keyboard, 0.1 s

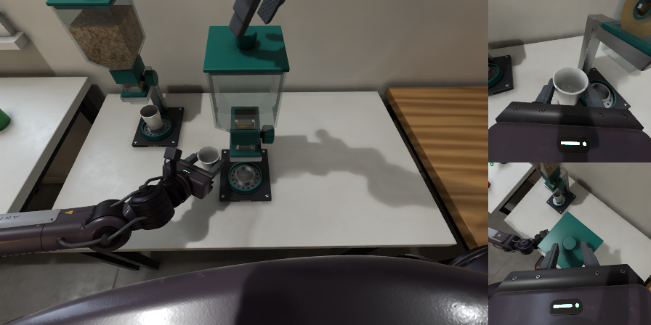R 12 131 302, -35 87 34, 70 0 72, 43. L -90 482 319, 40 43 81, 89 1 -45, 55. Base. Camera 587, 0 84 54, 100 0 0

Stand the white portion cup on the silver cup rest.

L> d22 f1 s3 e1 x2
